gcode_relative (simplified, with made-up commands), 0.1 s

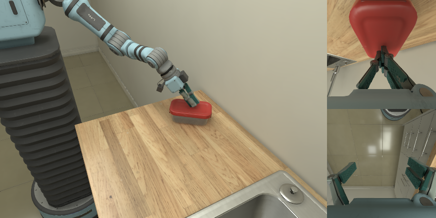R 552 -212 216, 0 0 -100, 0 100 0, 120. L 479 580 90, 36 50 -78, -81 58 0, 0. Camera 1077 155 621, -71 35 -62, 44 90 1

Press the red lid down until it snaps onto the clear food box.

T2 G91 G1 X-0.8 Y-1.2 Z8.1 A0.0 B0.0 C0.0 S40.0
